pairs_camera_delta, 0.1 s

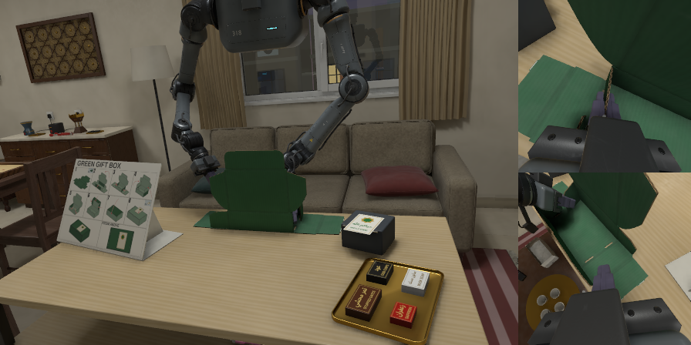R -153 56 1369, 49 83 -27, -74 22 -64, 0. L 111 157 1248, 4 91 -42, -99 8 8, 7. Base. Camera 545, -10 -95 -29

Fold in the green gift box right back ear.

R: position x=-30 y=+16 z=-20 rotation rx=+7.0 ry=+14.8 rz=-4.7 grip=+1 | L: position x=+0 y=+4 z=+0 rotation rx=-0.3 ry=+0.1 rz=+0.1 grip=-7 | base forward=+0 left=+0 turn_left=+0.0
